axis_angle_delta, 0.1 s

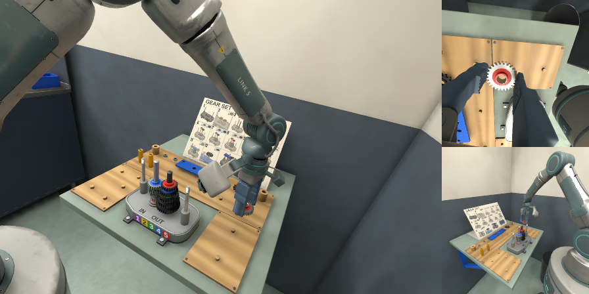R 330 -471 100, -6 3 -100, -83 56 7, 50. Base. Camera -104 -390 503, 89 0 -45, 8 -98 16

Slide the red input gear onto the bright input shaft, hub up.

position: 0.4 3.7 3.8; rotation: 0.96 0.28 0.07 0.3; gripper: 3.9
base: 0.0 0.0 0.0
